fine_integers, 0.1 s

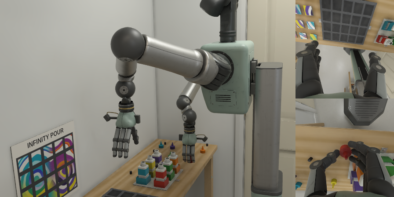R 288 -259 883, 0 1 -100, -9 100 1, 28, tips 0 -21 144, 23 17 145, 0 24 147, -23 18 145. L 391 273 1126, 0 0 -100, 0 -100 0, 126, tips 0 76 145, 23 -74 147, 0 -74 147, -23 -74 147. Base. Camera -158 1394 1575, 37 -91 -20, -93 -37 -4
28764,-25874,88266,1367,-31367,-106,2757,0,-2126,14399,2303,1703,14521,0,2401,14662,-2303,1808,14517,39148,27325,112569,-31393,-10,25,12610,0,7573,14486,2303,-7407,14654,0,-7407,14654,-2303,-7407,14654,0,0,0

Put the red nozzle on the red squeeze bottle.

30274,-22104,91513,7530,-30461,-116,1262,0,-1640,14212,2303,1746,14512,0,1663,14499,-2303,1847,14507,39202,27383,112531,-31414,-11,35,12610,0,7575,14485,2303,-7408,14653,0,-7408,14653,-2303,-7408,14653,16,9,2
